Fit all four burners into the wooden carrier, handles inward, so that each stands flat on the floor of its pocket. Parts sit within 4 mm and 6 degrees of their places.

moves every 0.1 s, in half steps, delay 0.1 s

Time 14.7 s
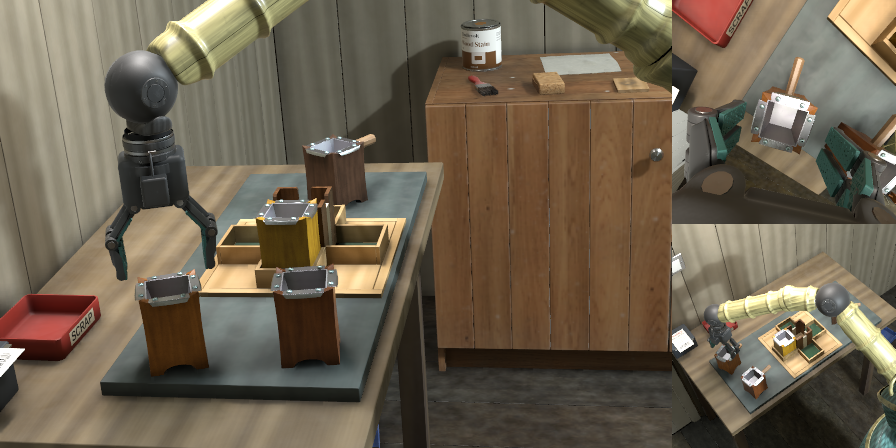C522 R432647578500600499598500518098e528548637

R500558500
R503546499500500500500e485520501
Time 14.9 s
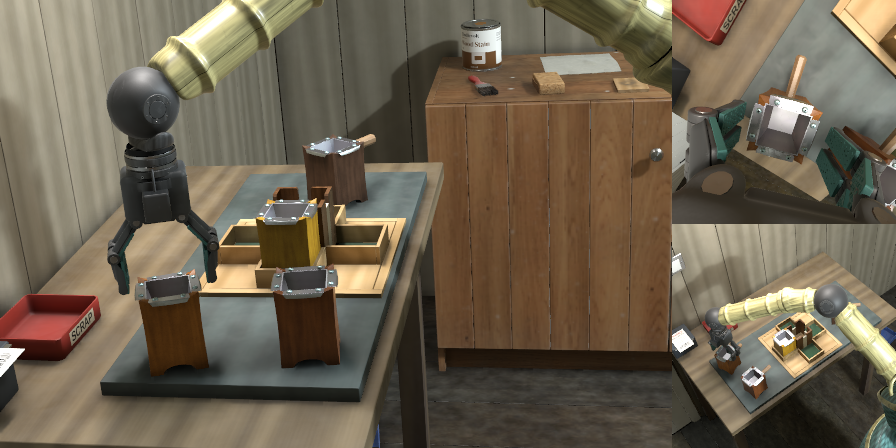C522 R431652578500600500598500518098e527549636

R503530499500500500470
R500514500
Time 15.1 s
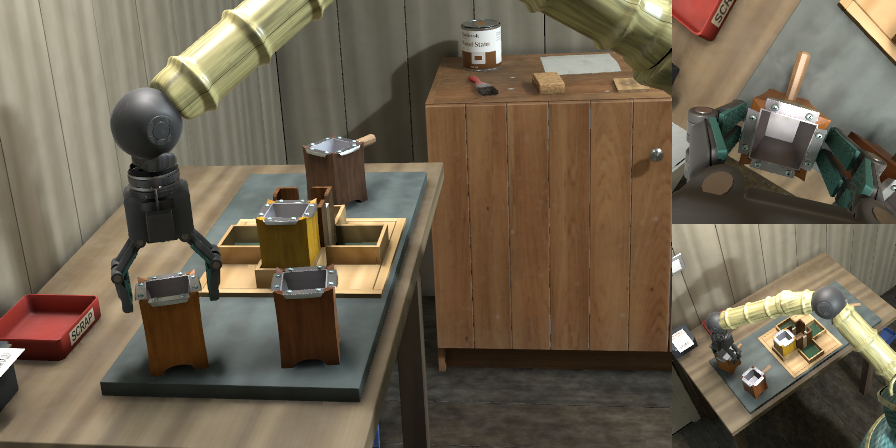C522 R432658578500600500598500518098e525552636

R500502500500500500500
hold
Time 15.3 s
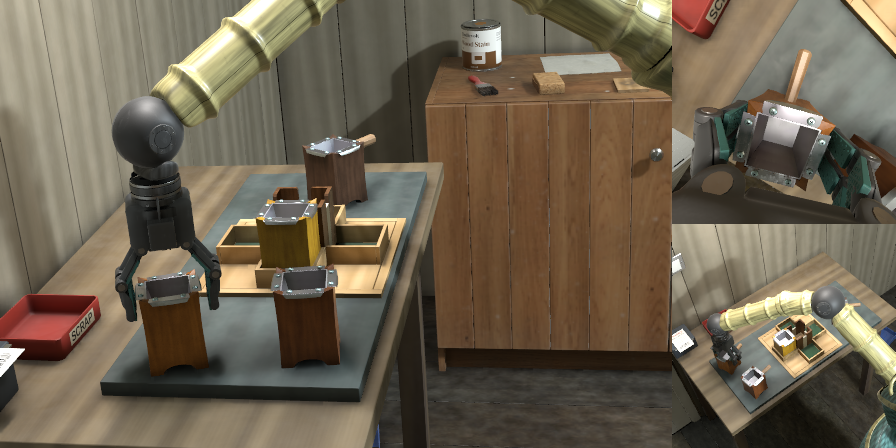C522 R432660578500600500598500518083e525552636

R500496500
R502480501
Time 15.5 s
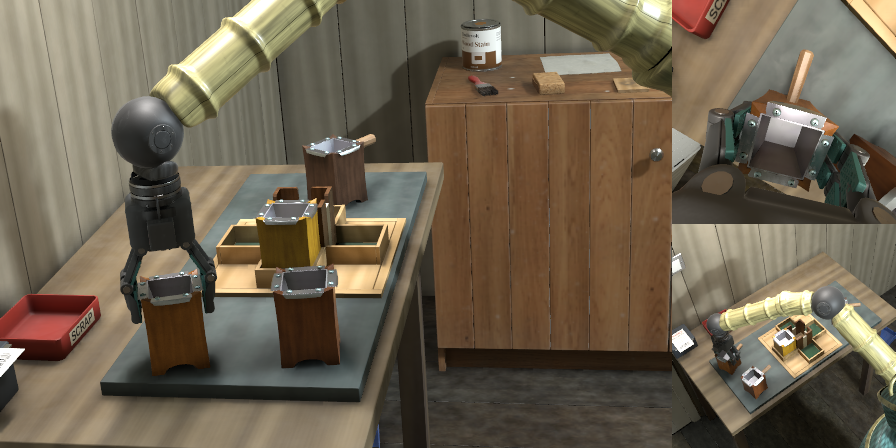C522 R432660578500600500598500518080e525553636

R502458505500496500500
R510428520500484500500
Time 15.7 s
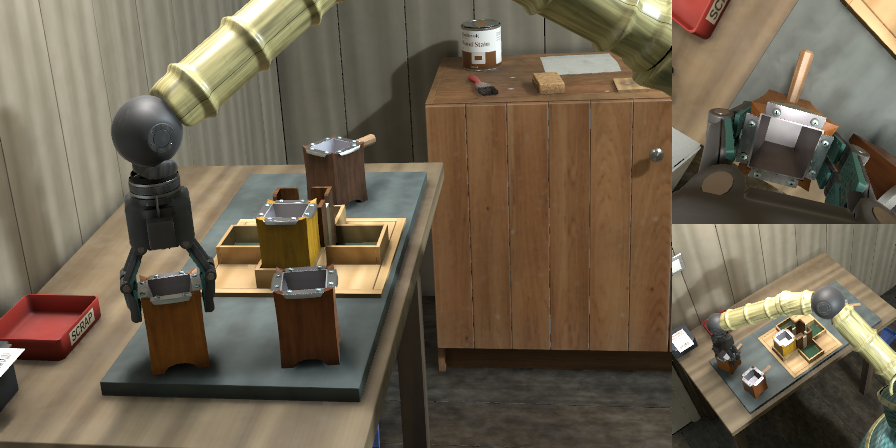C522 R432659578500600500598500518080e525552636

R517406538500472500500e529458550
R525404557500456500500e533456575
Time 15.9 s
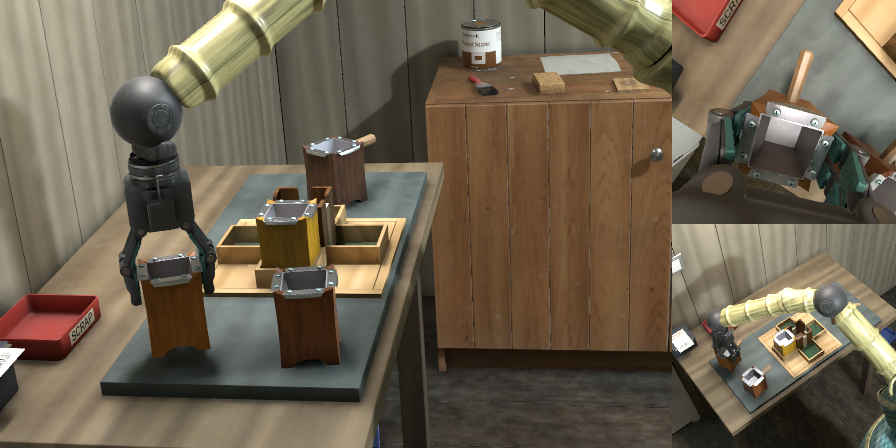C522 R432651580500600500597500524080e528548639

R531414574500444500500e536460591
R537432583501438498500e537470600
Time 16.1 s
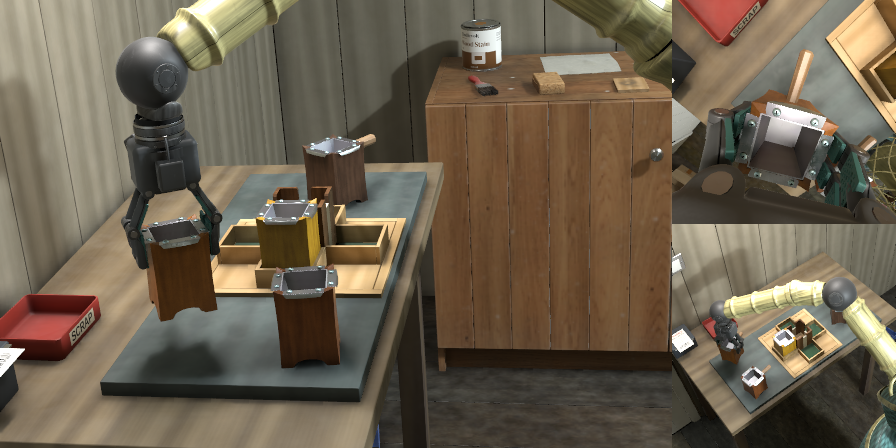C522 R435641586499600500592501539080e531543647

R539442588501432498500e536480604
R539454590503432499500e534488603
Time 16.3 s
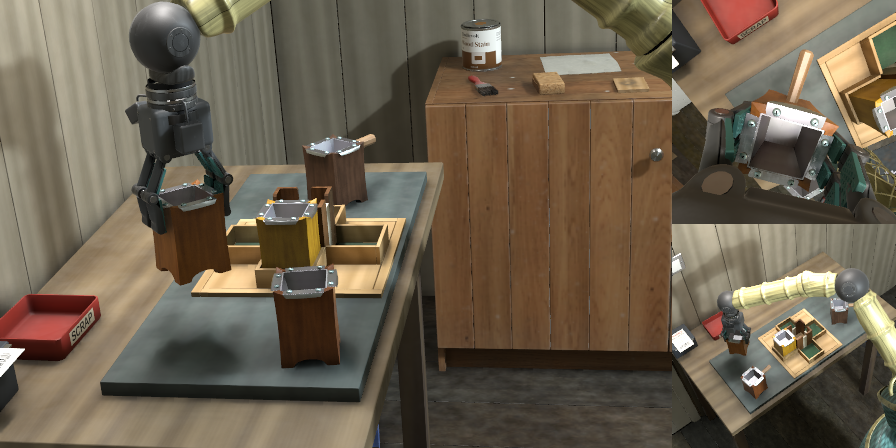C522 R439633595499600500580501560080e536539658

R539462590503430499500
R539470590503430497500
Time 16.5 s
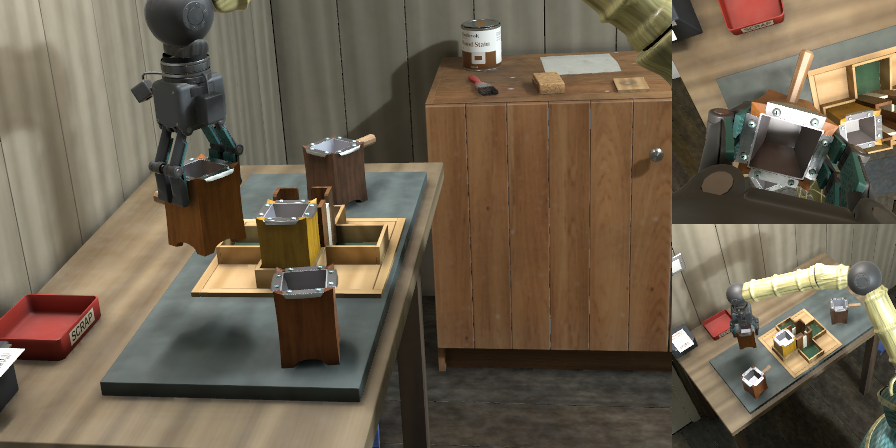C522 R443628604499600500562500578080e540538669

R539474588503432497500e534508597
R539478588503430499500e535514599
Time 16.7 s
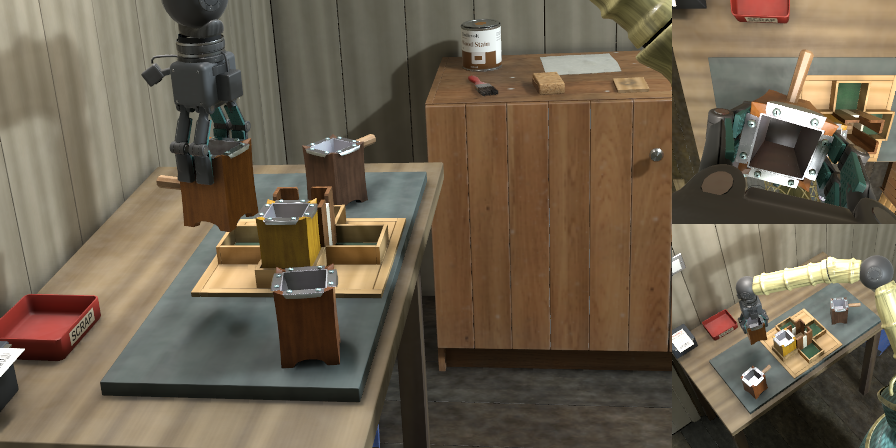C522 R447624614500600501539500592080e544537680

R539482588503430499500e539518596
R539486588503432499500e540522592
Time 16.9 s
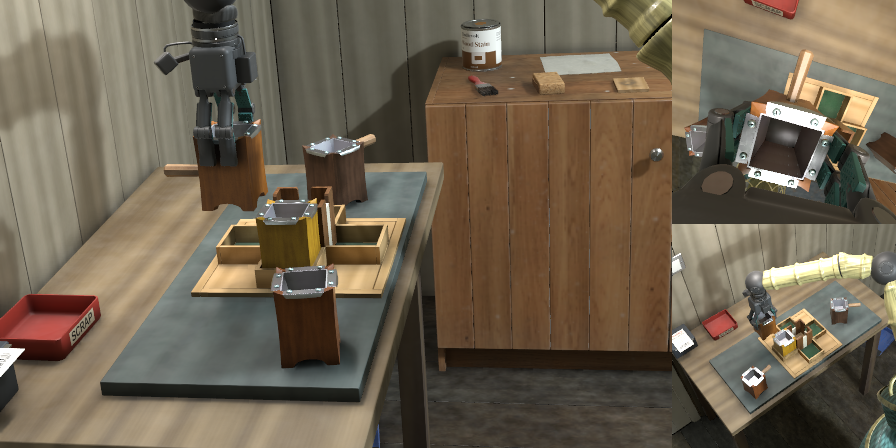C522 R451622624500600501514499599080e548539691

R538490585504432499500e541526590
R540492586504432499500e542530591
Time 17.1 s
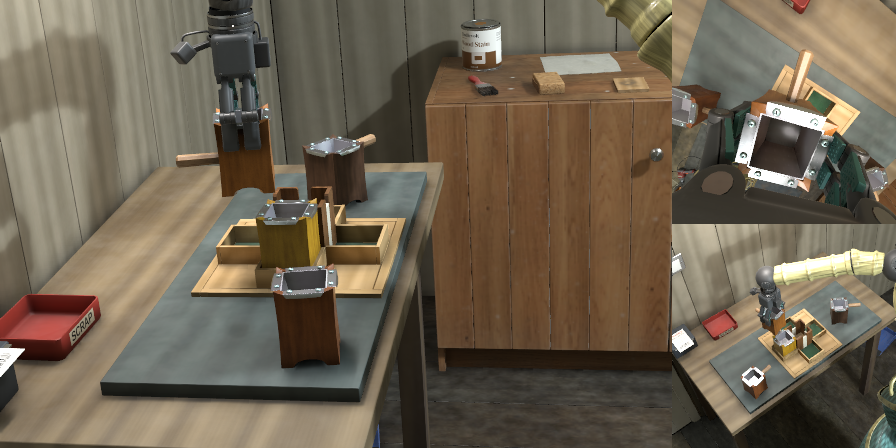C522 R456620634499600502488498599080e553541702

R542496587503432499500e545534590
R541500588502430501500e549540589
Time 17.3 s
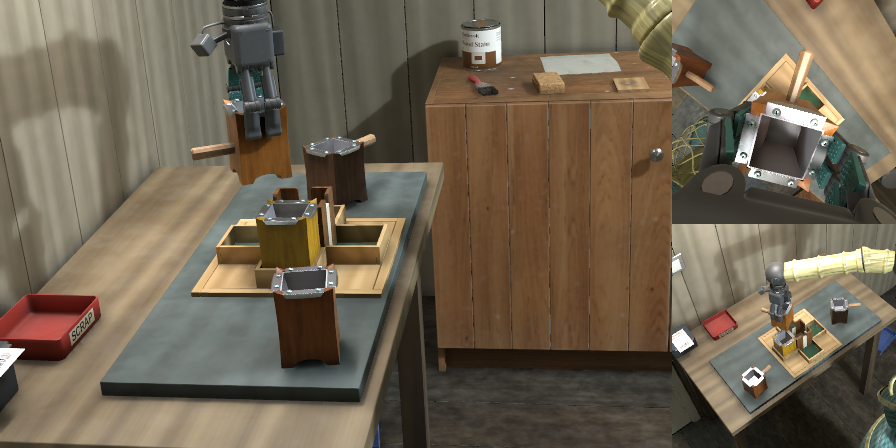C522 R460619643498600503463497593080e557544712

R539502588502430501500e550546587
R541508584504432499500e548552582
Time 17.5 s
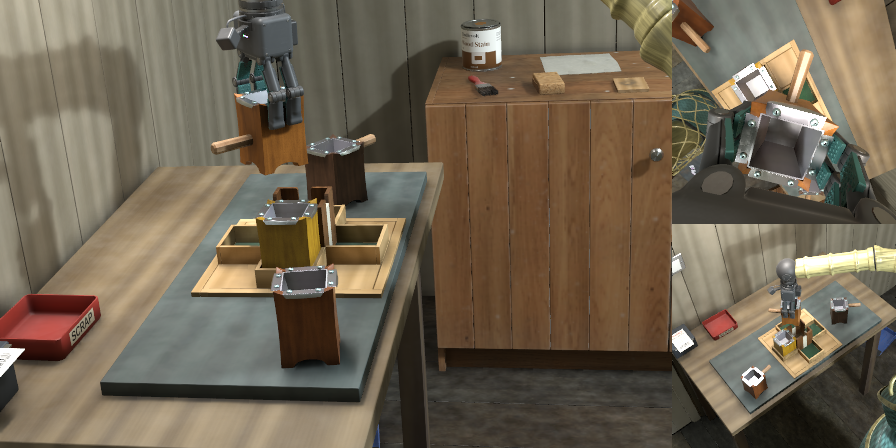C522 R464619653497600502439496579080e563549722

R539516583504432501500
R538538579502434501500
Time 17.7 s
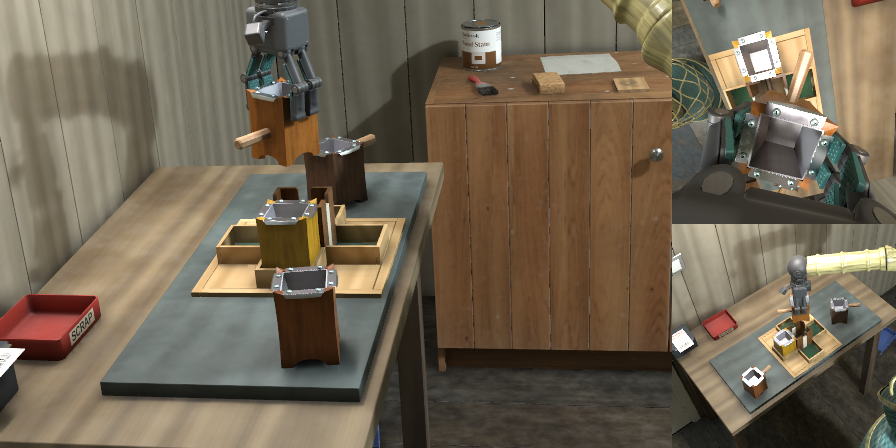C522 R469620662496600502421495561080e568555731

R535558569501438498500
R520574539501456498500e516558544
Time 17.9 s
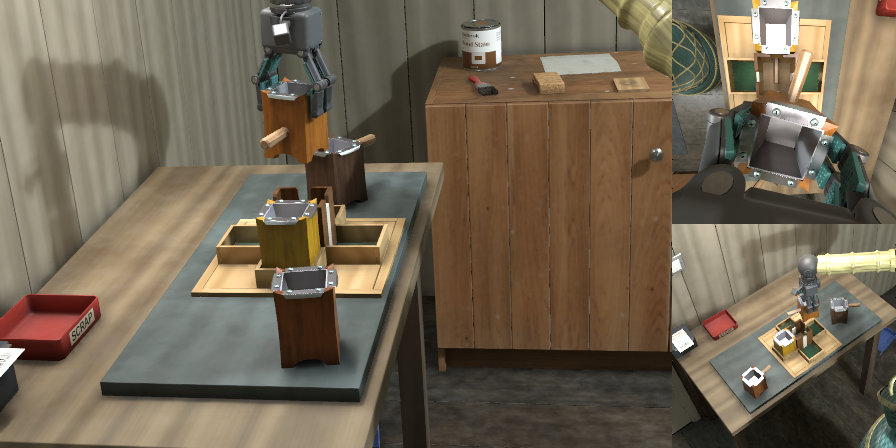C522 R473624671495600502408495538080e574561740

R508578507502478501500e497542520
R501560490502492501500
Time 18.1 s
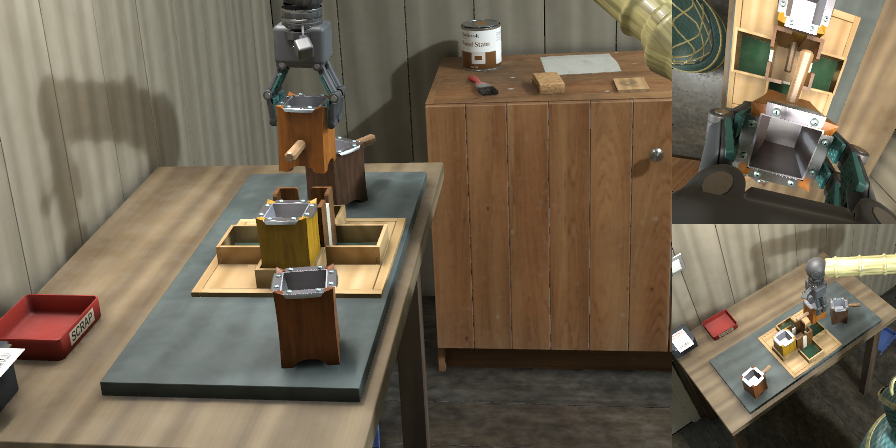C522 R475632677495600500402495521080e576568745

R500534487
R501516492
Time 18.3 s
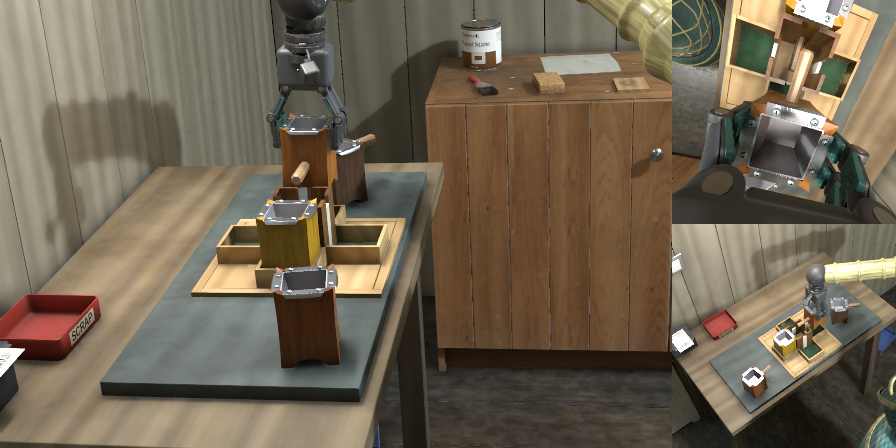C522 R475640676495600501402495518080e575571746

R501508498
hold
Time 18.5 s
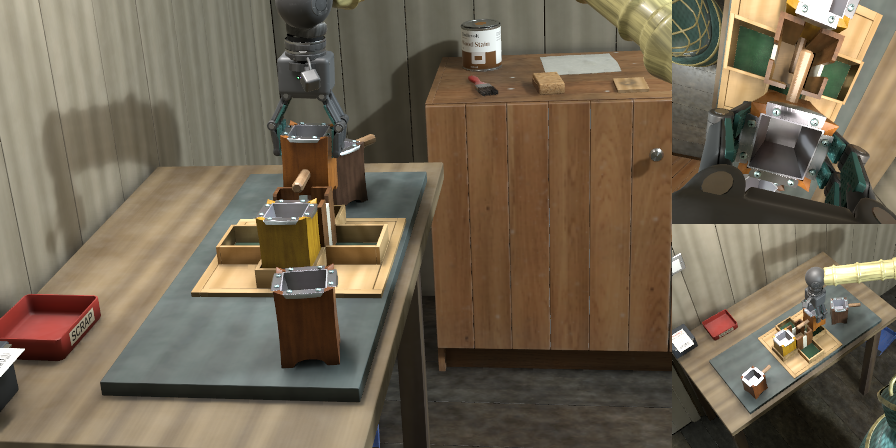C522 R476642675495600501402495517080e575571746

hold
hold
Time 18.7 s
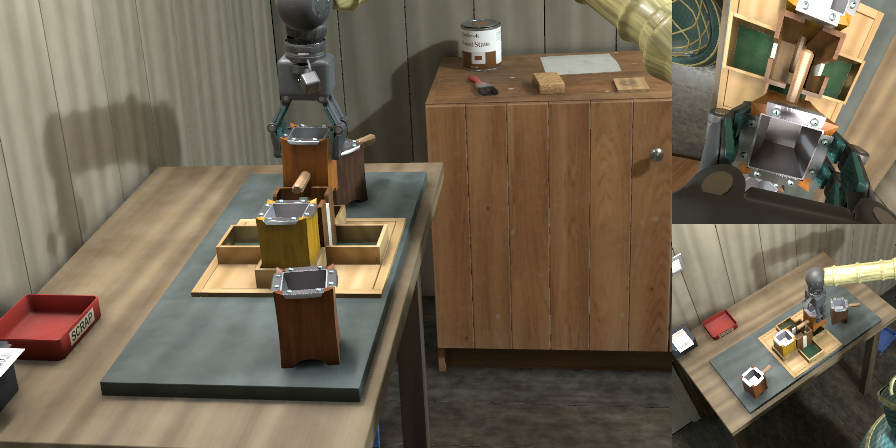C522 R475642675495600501402495518080e575571746

hold
R500506494
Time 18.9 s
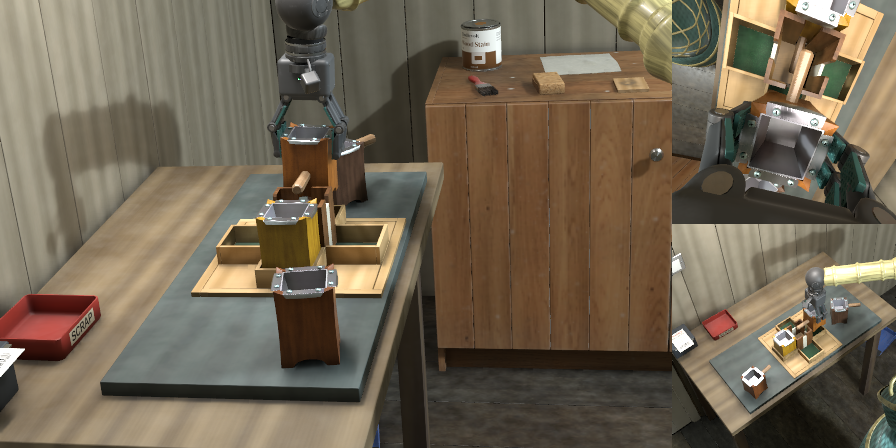C522 R475642675495600501402495518080e575571746

R500516487
R499526485
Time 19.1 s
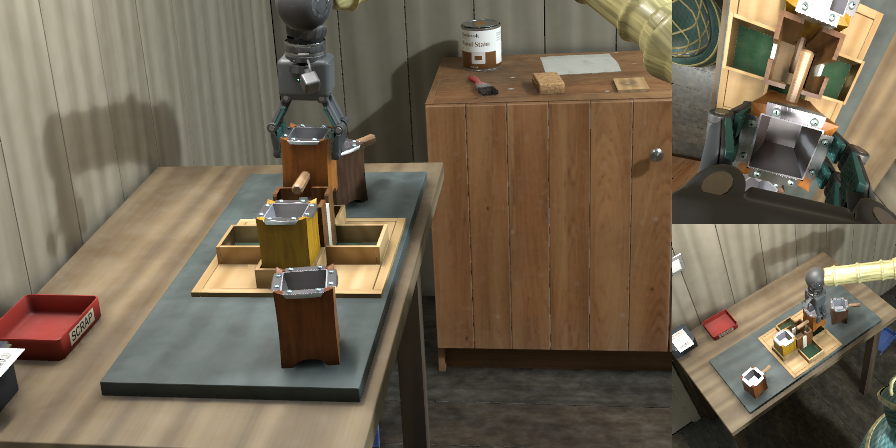C522 R475643675495600501402495518080e574571745

R500530489498500499500
R504524495
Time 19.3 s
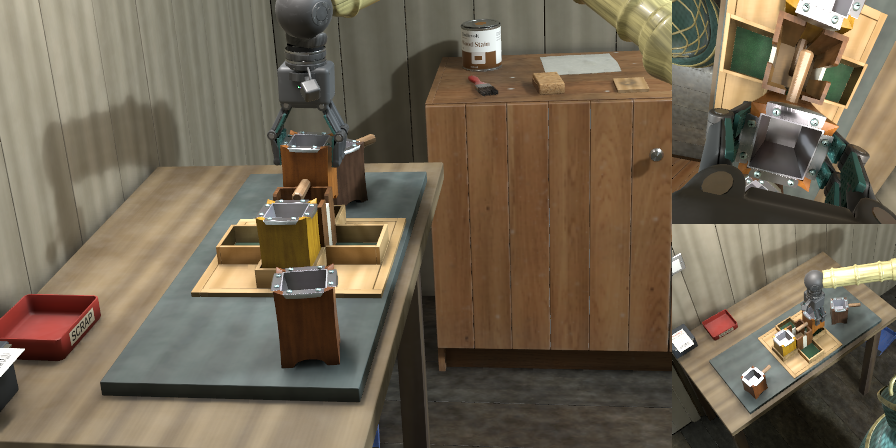C522 R475646673495600501402495518080e573571745

R505516498
R507512498
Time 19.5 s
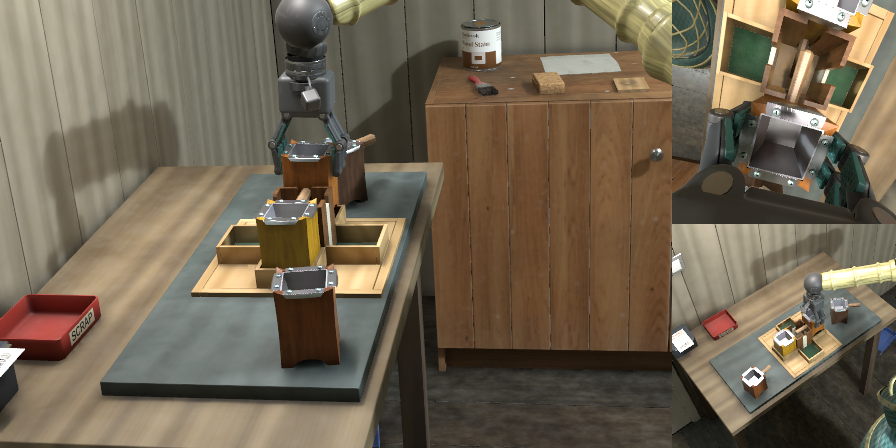C522 R475649673496600500402496518080e572572745

R505512498501500498500
R501518498500498494500e488510498
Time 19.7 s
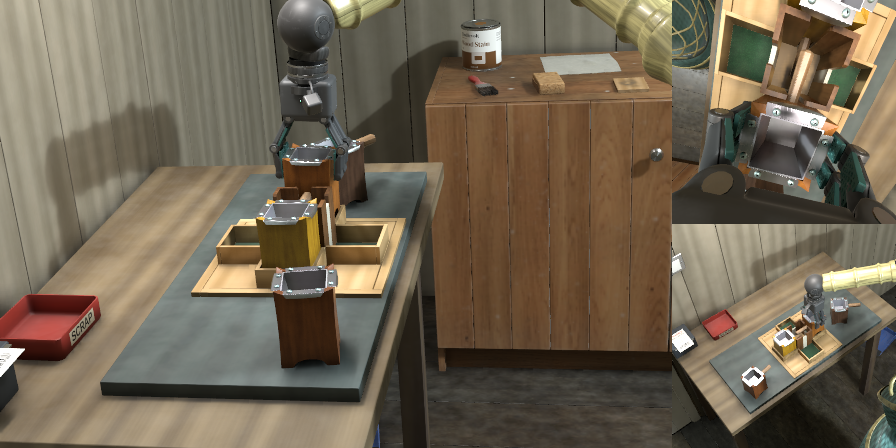C522 R476651673495600500402495518080e573572745

R496524501500498494500
R496526501500500494500
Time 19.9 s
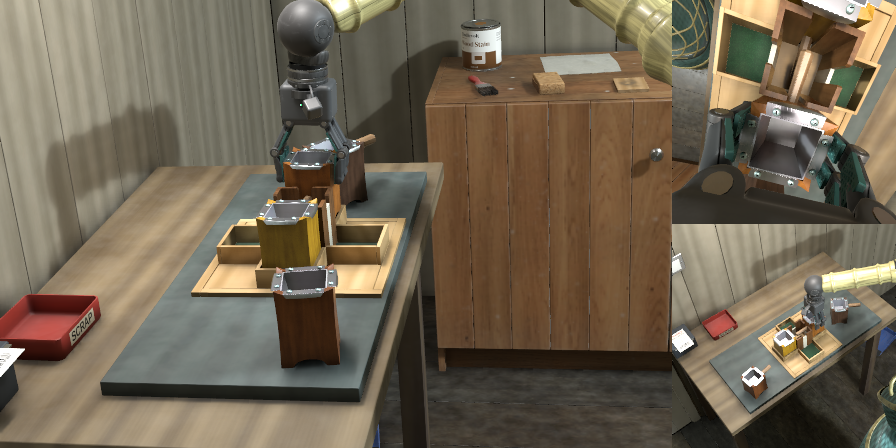C522 R476652673497600500402497518080e571573745

R496520501499500496500
R498512499
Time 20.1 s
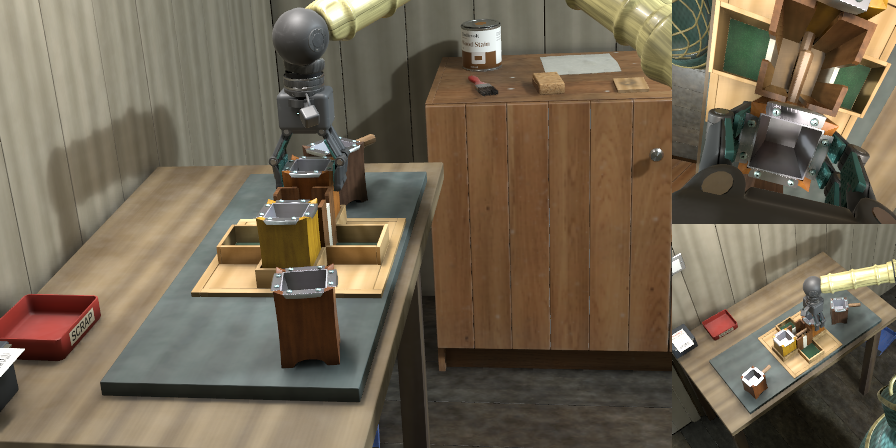C522 R475656673499600500402499518080e570574744

R500508500
hold
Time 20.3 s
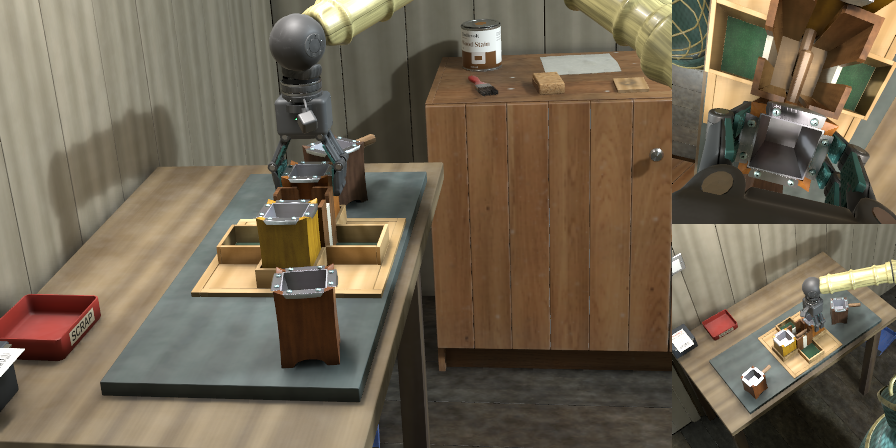C522 R475657673500600500402500517080e569574744

hold
R501500498500500500518
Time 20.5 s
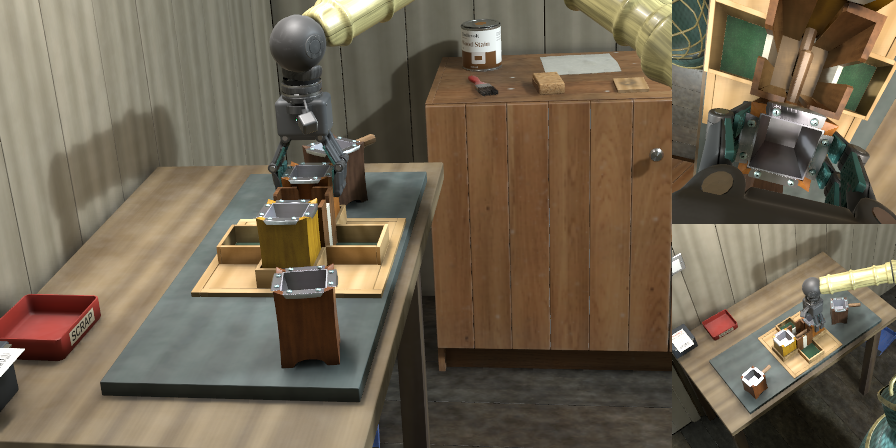C522 R475658673500600500402500517080e569574744

hold
R501498498
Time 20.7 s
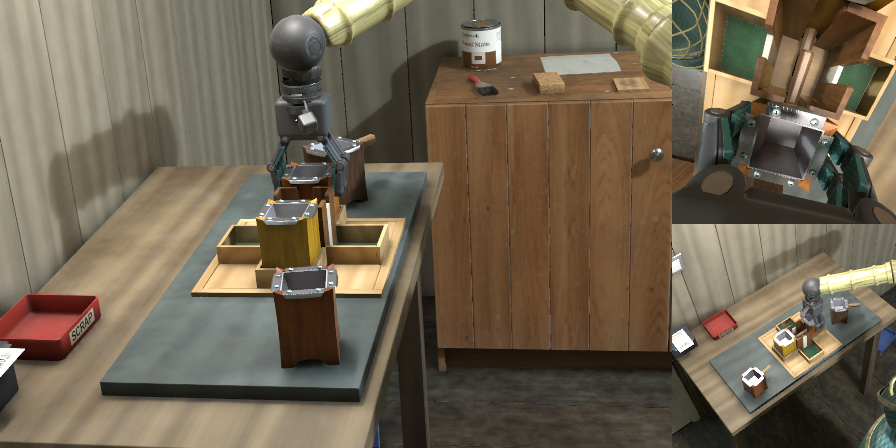C522 R475658673500600500402500517093e569574744

R500494500
R500480500
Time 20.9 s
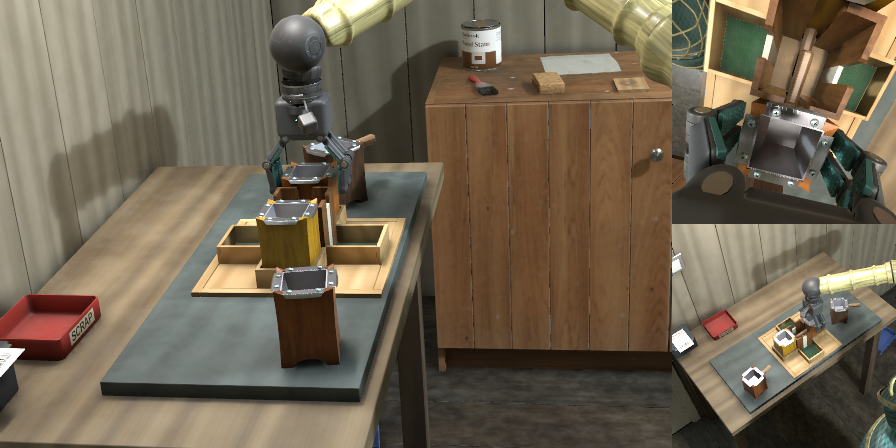C522 R475658673500600500402500517098e569574744

R501462498
R502432494e513482500
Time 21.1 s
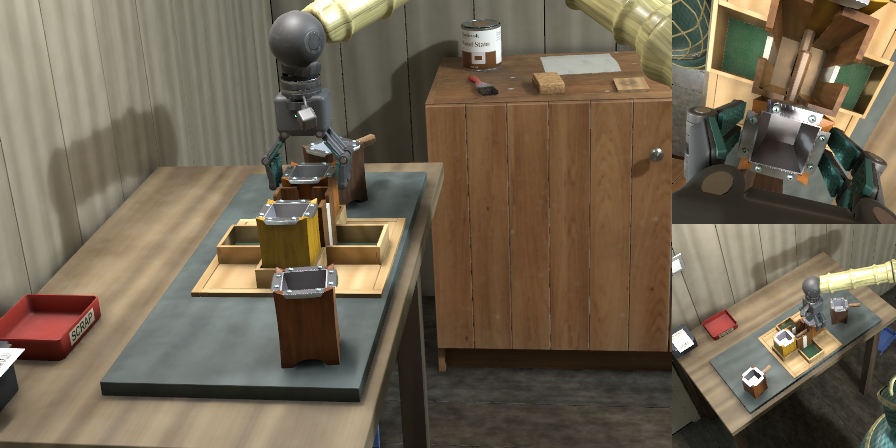C522 R475655673500600500402500517098e569574744

R503410486e509472493
R501422454500498500500e492460474
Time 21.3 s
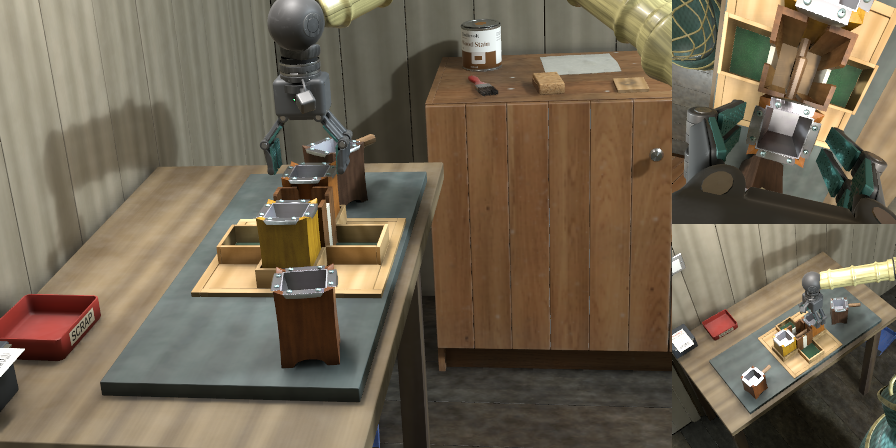C522 R475646672500600500402500517098e570572744

R500450415502496501500e471456456
R499476394502494501500e457458442
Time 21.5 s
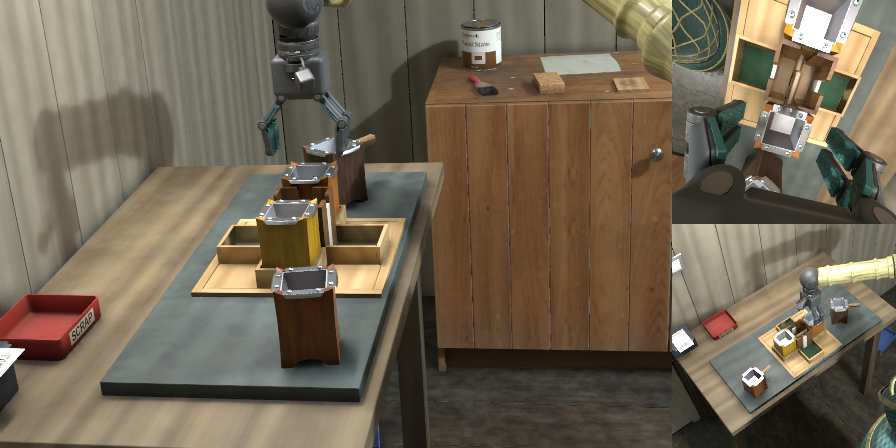C522 R475639666500600500401500516098e570568741

R502494386500494500500e452464439
R503504387498494499500e448468435
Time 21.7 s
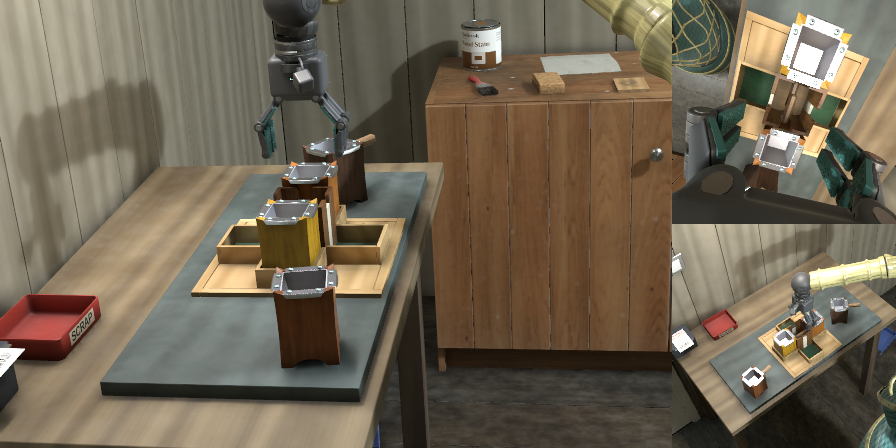C522 R475637654500600501401500514098e565563735

R502508386498494499500e447472433
R502510386500494500500e448476431
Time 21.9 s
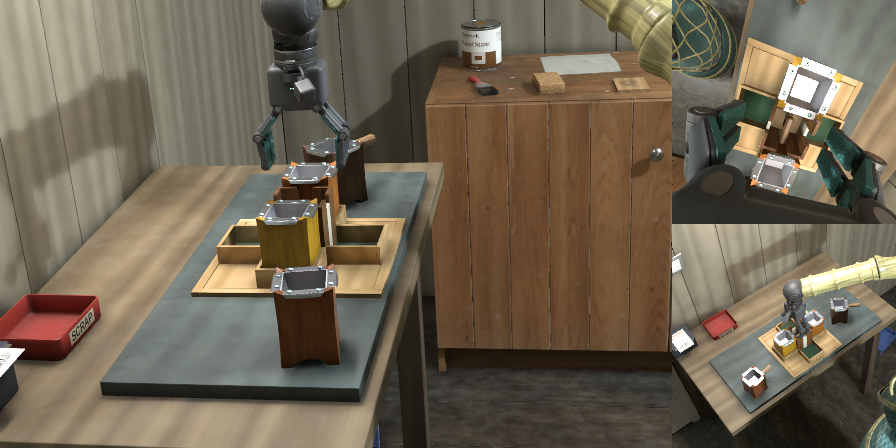C522 R475638642500600500401500512098e560559728

R502512386500494500500e449478427
R502510386498494499500e450480425
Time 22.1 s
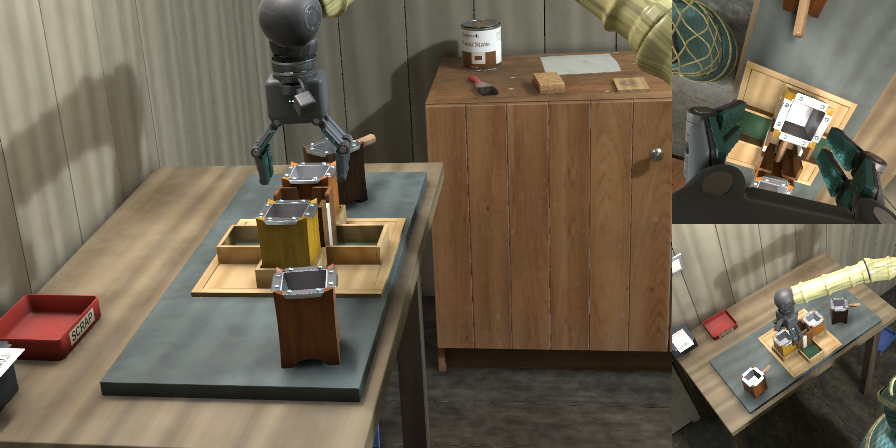C522 R475639629500600501400500510098e554556720

R501510388497494501500e452484424
R501512388497494501500e454486420
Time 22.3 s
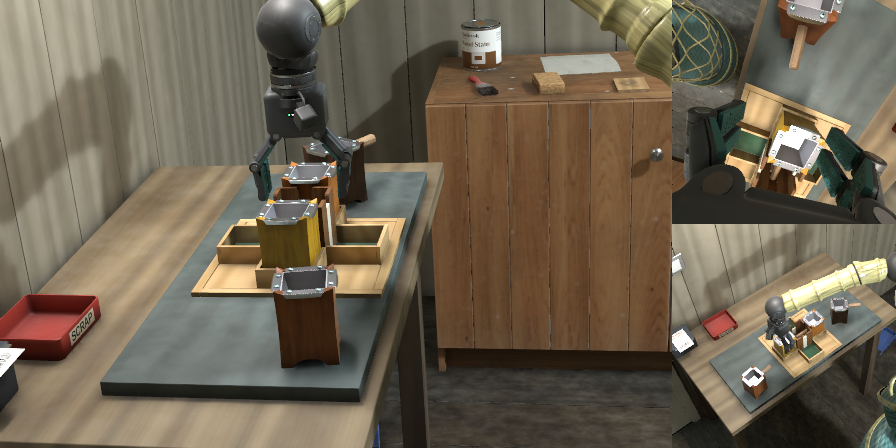C522 R475640617500600501400500507098e548554711

R502512386498494499500e453490416
R502512386e456494415
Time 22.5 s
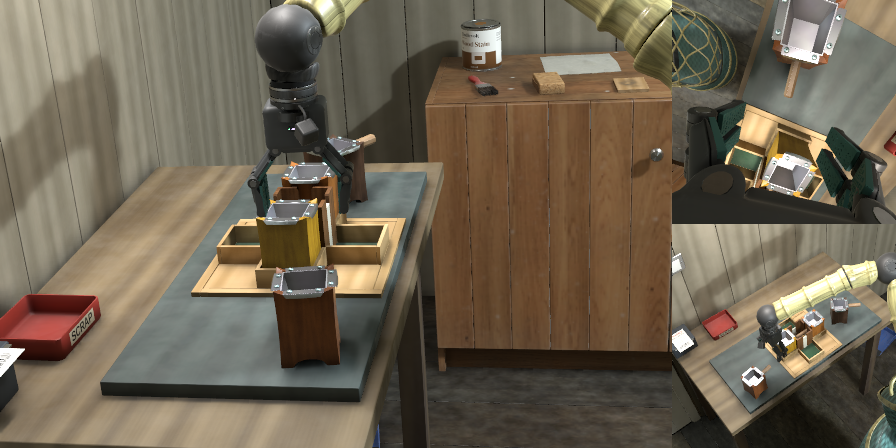C522 R476641605500600501400500505098e543552702

R501514388497496501500e459496416
R500512403499494502500e466498422
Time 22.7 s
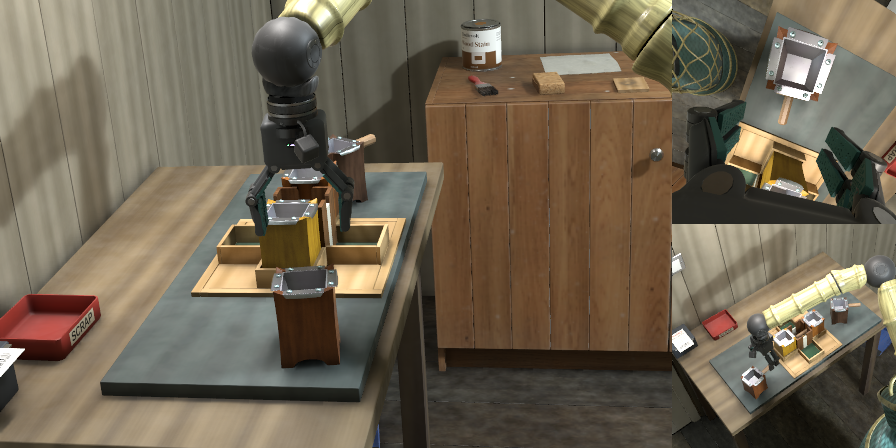C522 R476643592500600501400500504098e538551692

R501512418e471502433
R501510441497498501500
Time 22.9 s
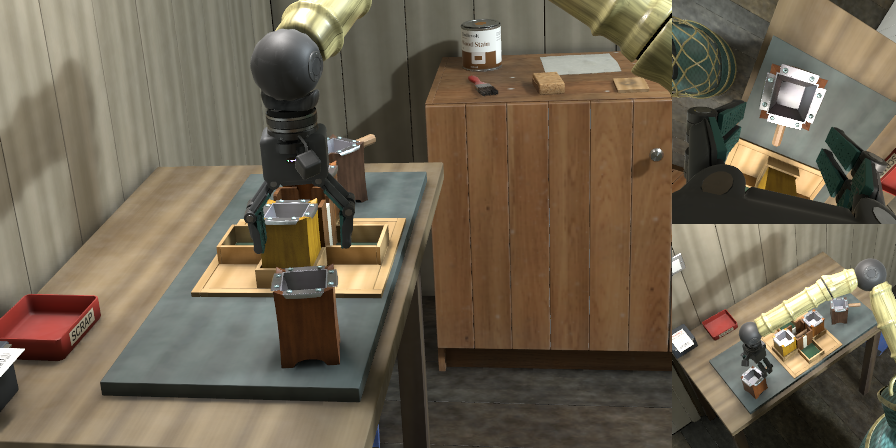C522 R476644582500600501400500502098e534551683

R501508466498498499500
R500502487
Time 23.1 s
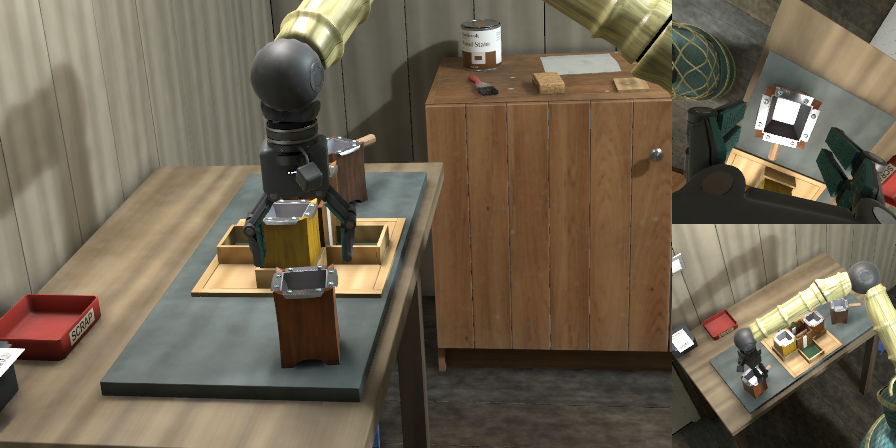C522 R476645577500600500400500501098e532551678

hold
hold
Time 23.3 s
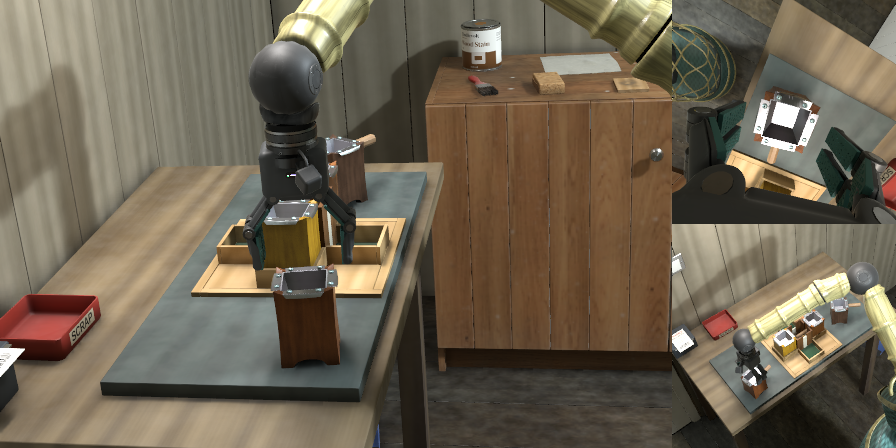C522 R476646576500600500400500501098e531551676

R500500500
R500502500
R500516500
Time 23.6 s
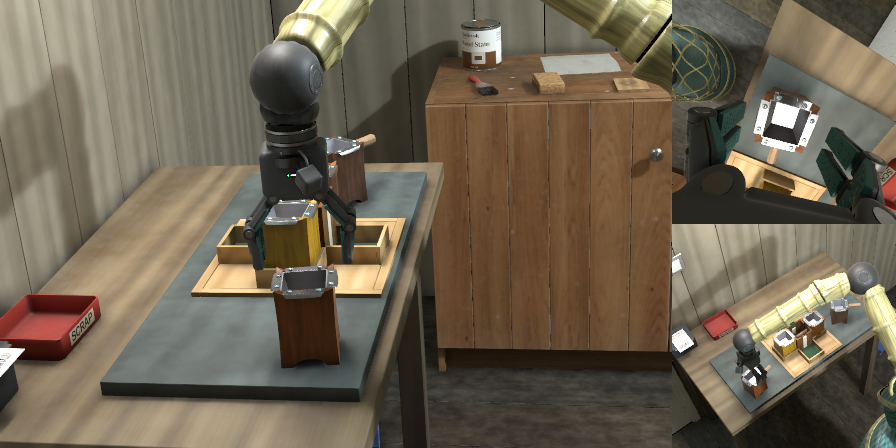C522 R476646576500600500400500501098e531551676

R500532500
R500550500
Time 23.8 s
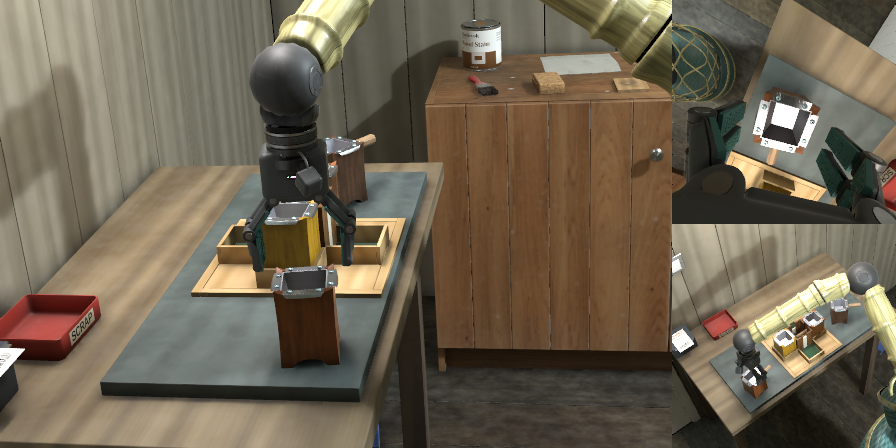C522 R476647576500600500400500501098e531552676

R500560500e482524496
R500550500e485522499
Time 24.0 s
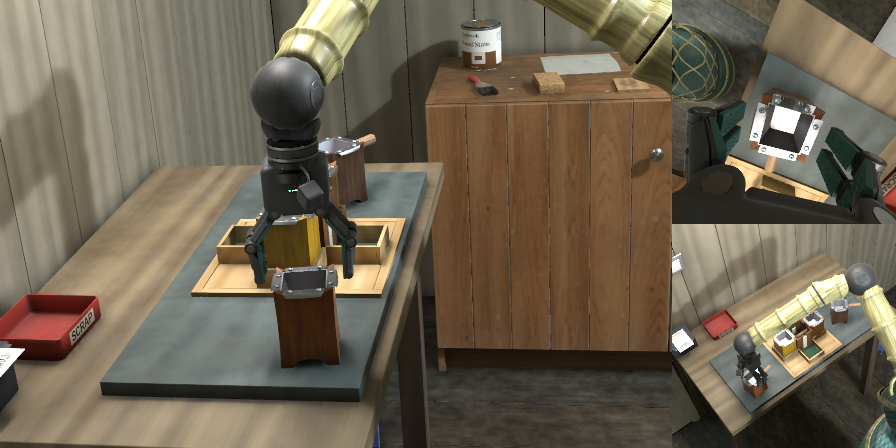C522 R476652576500600500400500501098e529553675

R500528500499500502470e492512499
R502512501
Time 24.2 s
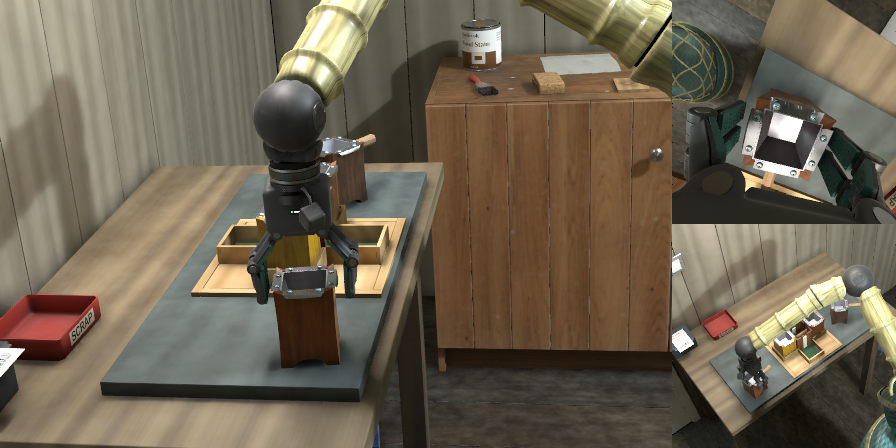C522 R476658576500600500400500501098e527556675

hold
hold
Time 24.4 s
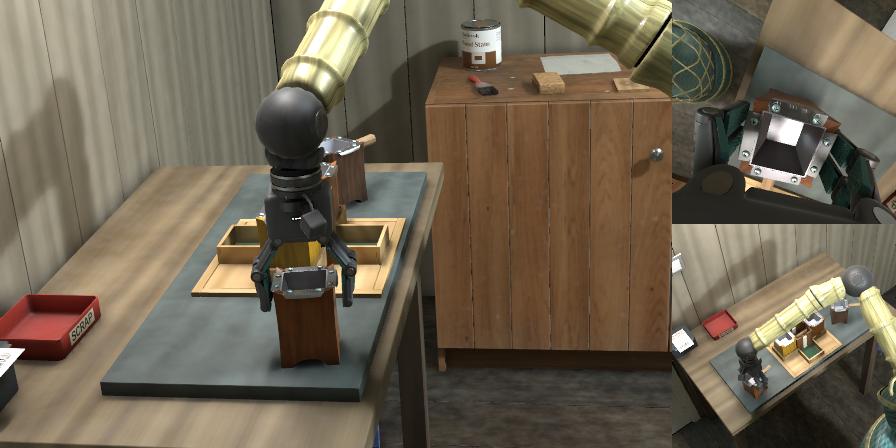C522 R476660576500600500400500501082e527556675

R501498498
R500482500
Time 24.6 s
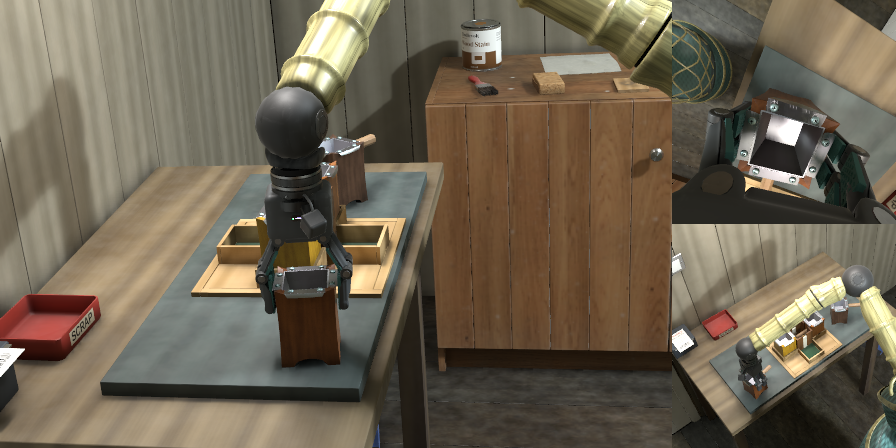C522 R476660576500600500400500501080e527556675

R499458504500502500500
R494426517500512500500
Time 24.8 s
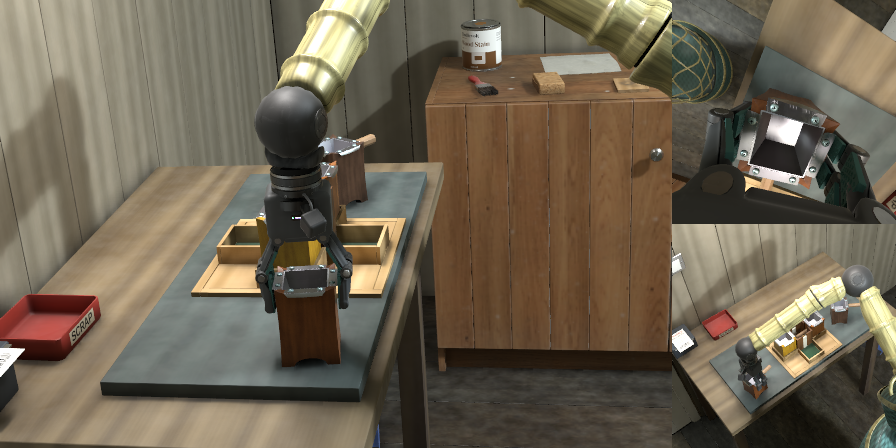C522 R476659576500600500400500501080e527556675

R488402534500522500500e536464530
R480400557500534500500e541466542
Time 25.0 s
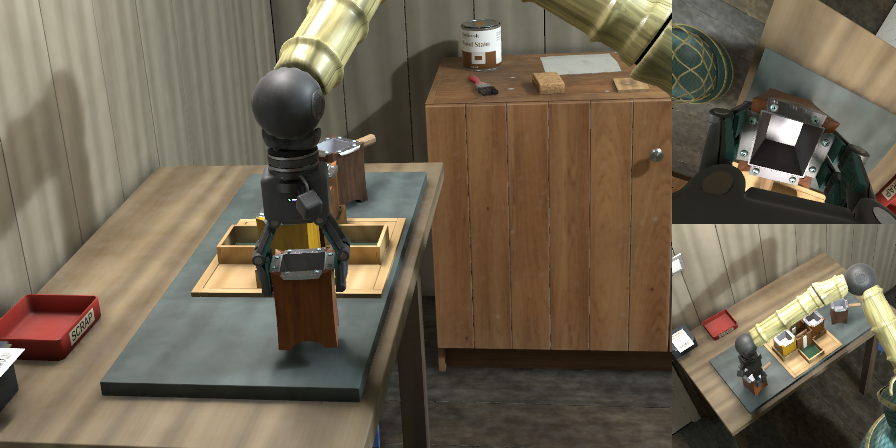C522 R475651578500600500400500505080e530552677

R474412576500546500500e543466547
R467428590500554500500e545470547
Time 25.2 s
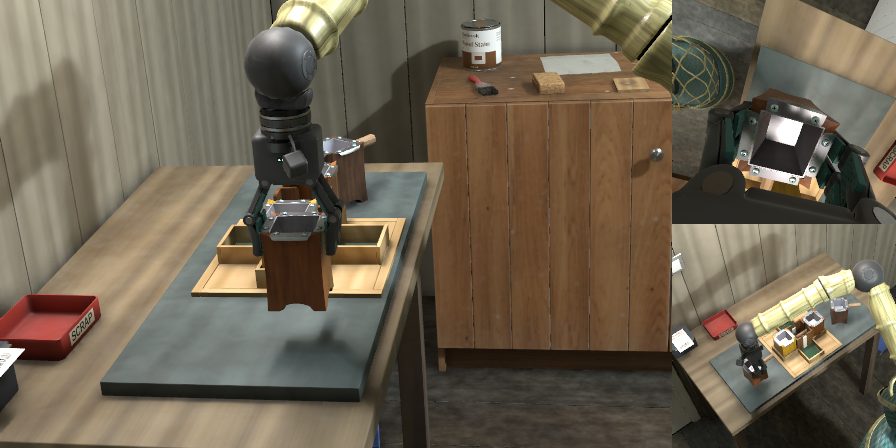C522 R473640583500600500401500517080e535549681

R464442598501560498500e543478547
R461452605499566497500e539484547
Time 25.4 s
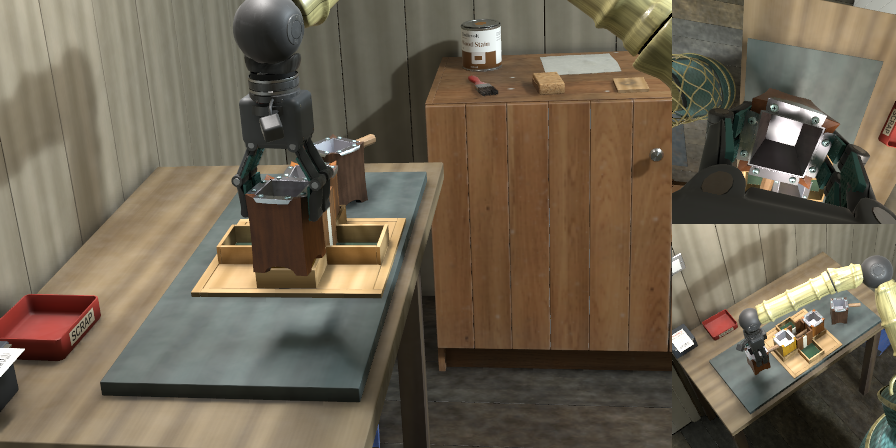C522 R470632593500600500407500536080e540545687

R459464611499566497500e535488546
R461474613499566497500e534492543
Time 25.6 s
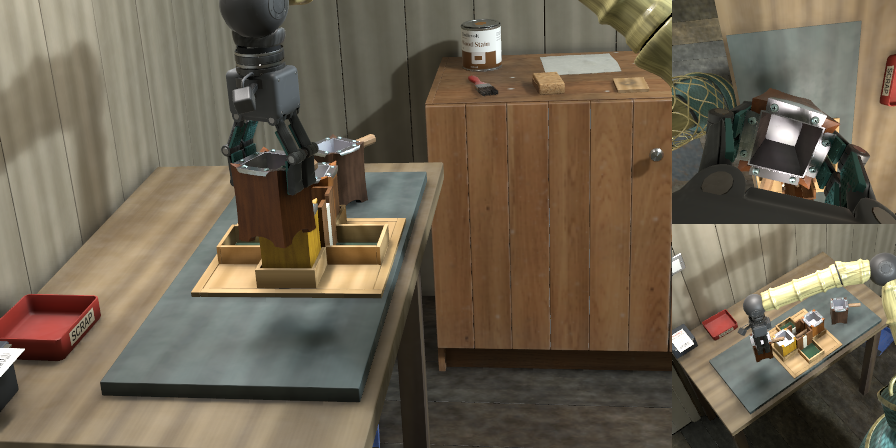C522 R465627604501600499419501559080e544543692

R461480613499568497500e530496540
R460486615499570497500e529500540
